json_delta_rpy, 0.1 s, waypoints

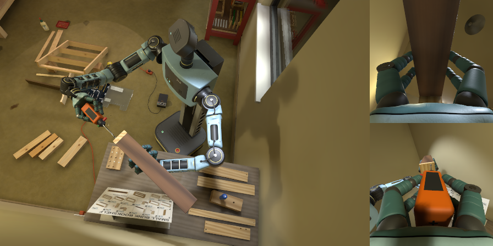R 575 0 570, -9 99 10, 96 12 -25, 33, tips 19 -23 129, 19 27 131, -19 25 131, -19 -25 131. L 523 283 599, 15 -10 98, -98 -15 14, 56, tips 20 35 130, 19 -37 131, -19 -37 131, -19 35 131. Base. Camera 577 520 1441, -31 -27 -91, -78 63 8

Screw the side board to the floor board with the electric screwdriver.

{"right": {"position": {"x": -4.1, "y": 11.7, "z": 1.4}, "rotation": {"roll": -0.4, "pitch": 0.6, "yaw": 0.9}, "grip": 0.17, "thumb": {"thumb_x": -0.6, "thumb_y": 39.7, "thumb_z": -25.3}, "index": {"index_x": 0.0, "index_y": -57.2, "index_z": -47.0}, "middle": {"middle_x": 4.0, "middle_y": -54.3, "middle_z": -47.0}, "ring": {"ring_x": 0.0, "ring_y": 54.9, "ring_z": -47.0}}, "left": {"position": {"x": 0.4, "y": -8.0, "z": -0.3}, "rotation": {"roll": 1.1, "pitch": -0.1, "yaw": -0.9}, "grip": 0.37, "thumb": {"thumb_x": -1.0, "thumb_y": -44.1, "thumb_z": -19.8}, "index": {"index_x": -1.0, "index_y": 62.9, "index_z": -41.0}, "middle": {"middle_x": -1.0, "middle_y": 63.0, "middle_z": -41.0}, "ring": {"ring_x": -1.0, "ring_y": -61.0, "ring_z": -41.0}}, "base": {"forward": -0.1, "left": -0.1, "turn_left": 0.0}}
